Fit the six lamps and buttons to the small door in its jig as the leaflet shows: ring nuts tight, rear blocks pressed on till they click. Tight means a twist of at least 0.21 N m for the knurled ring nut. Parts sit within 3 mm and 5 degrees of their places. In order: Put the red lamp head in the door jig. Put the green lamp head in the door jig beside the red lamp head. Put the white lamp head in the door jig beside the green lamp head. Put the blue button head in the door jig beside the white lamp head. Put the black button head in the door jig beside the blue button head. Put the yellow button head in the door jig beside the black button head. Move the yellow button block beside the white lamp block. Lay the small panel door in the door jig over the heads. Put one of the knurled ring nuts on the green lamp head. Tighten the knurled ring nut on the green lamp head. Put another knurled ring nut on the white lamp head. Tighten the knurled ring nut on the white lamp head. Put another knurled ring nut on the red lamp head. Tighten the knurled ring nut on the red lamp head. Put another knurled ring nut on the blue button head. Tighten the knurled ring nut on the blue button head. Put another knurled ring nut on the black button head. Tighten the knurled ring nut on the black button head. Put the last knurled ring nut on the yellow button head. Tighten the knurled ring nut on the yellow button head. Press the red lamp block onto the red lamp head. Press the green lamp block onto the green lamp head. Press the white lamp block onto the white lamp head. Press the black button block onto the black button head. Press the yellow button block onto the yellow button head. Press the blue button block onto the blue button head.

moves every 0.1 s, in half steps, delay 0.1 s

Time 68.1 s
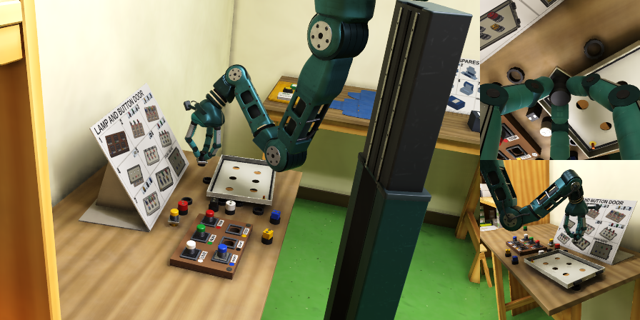C525 R485645568493600495594508533015t500484652i514508652m486508652e541624534

R515502380500464503500
R518502380500462503500
R523504380501458501500
R528504381503456500500
R533506384503452500500
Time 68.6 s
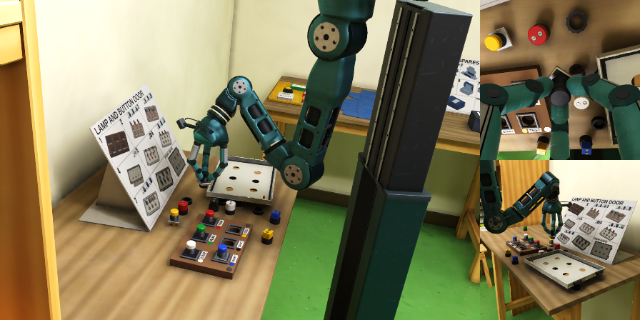C525 R490645535493600494577509563015t500484652i514508652m486508652e552627519

R538508385504448498500
R545510389504444498500
R548514395506442497500
R547520410504448496500
R539526428503456494500
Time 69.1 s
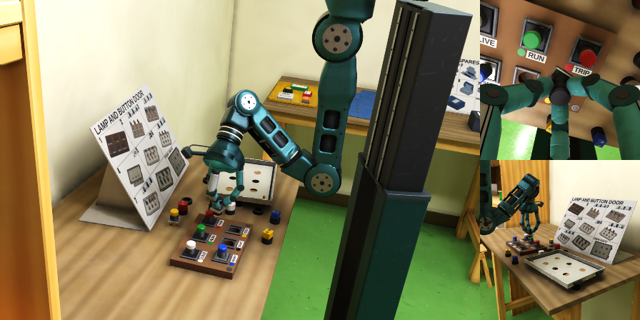C525 R501647505497600498538503592015t500484652i514508652m487508652e563627514

R526532454501470496500
R515532475500482497500
R508522488499492499500
R501508496
hold
